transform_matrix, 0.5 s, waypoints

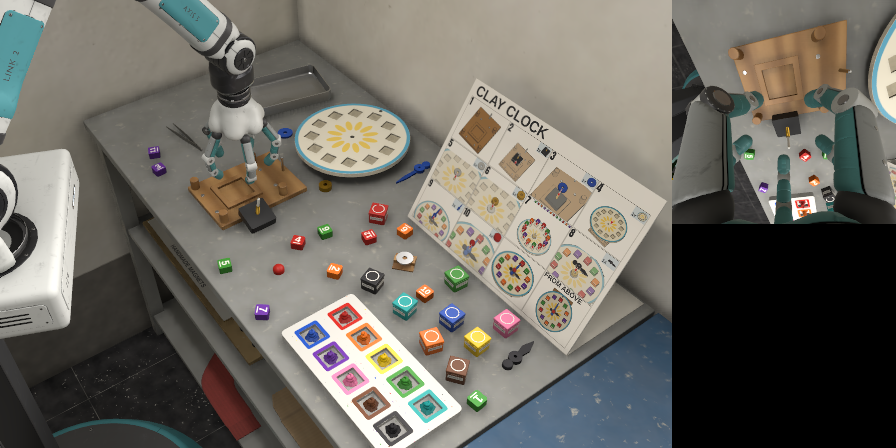R 438 336 903, -3 7 -100, 74 -67 -7, 86, tips 0 -51 147, 48 -16 147, 30 41 146, -30 41 146, -49 -16 147. Base. Camera 419 -855 1838, 12 72 -69, 98 -19 -3
matrix: 0.670 0.742 -0.031 0.438 0.742 -0.667 0.067 0.336 0.029 -0.068 -0.997 0.903; gripper: 0.086; thumb: 0.000 -0.051 0.147; index: 0.048 -0.016 0.147; middle: 0.030 0.041 0.146; ring: -0.030 0.041 0.146; little: -0.049 -0.016 0.147
base: 0.000 0.000 0.000

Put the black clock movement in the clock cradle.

matrix: 0.038 0.996 -0.083 0.454 0.983 -0.022 0.185 0.295 0.182 -0.088 -0.979 0.902; gripper: 0.085; little: -0.048 -0.016 0.147
